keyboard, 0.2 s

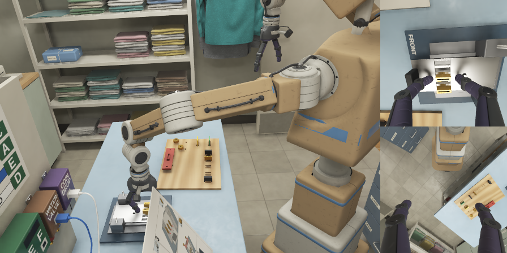R 285 387 1134, 0 100 0, -75 0 -67, 126, tips 0 -74 146, 0 74 147. L -185 735 727, 1 100 2, -100 1 1, 44, tips 0 31 146, 0 -29 146. Base. Camera 780, -3 50 86, 100 5 0

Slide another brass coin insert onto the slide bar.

L> d4 r23 w6 x6 thumb 0 -7 -1 index 0 10 -1
